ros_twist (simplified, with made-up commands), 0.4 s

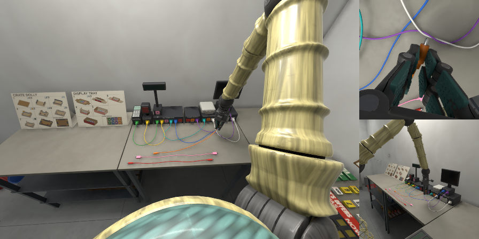R 560 -588 123, 1 -5 -100, -91 -42 1, 12. Base. Head -27 42. Camera 125 -38 762, 66 -34 -67, -46 -89 0

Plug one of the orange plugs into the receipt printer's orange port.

twist: {linear: {x: 0.189, y: -0.029, z: -0.058}, angular: {x: 0.01, y: 0.01, z: 1.11}}
gripper: {position: 0.000}
cmd_vel: {linear: {x: 0.000, y: 0.000}, angular: {z: 0.000}}
head: {pan: 0.00, tilt: 0.00}
